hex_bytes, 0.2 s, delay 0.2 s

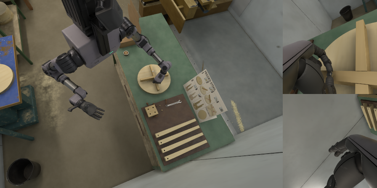R -255 1035 318, 49 -83 -28, 68 56 -47, 96, tips 15 -12 123, 26 105 124, 5 106 125, -16 106 122, -40 102 103. L 233 1483 784, 2 100 -1, 66 -1 75, 1, tips 15 -35 108, 22 -57 109, 5 -45 63, -12 -43 55, -28 -40 51. Base. Camera 2409, 5 92 40, 100 -5 0

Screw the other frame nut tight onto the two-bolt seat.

800800800800800800000800800800800800800800800800800800800800800800800800800800800800FFF800800800800800800800800800800800800800800800800800800
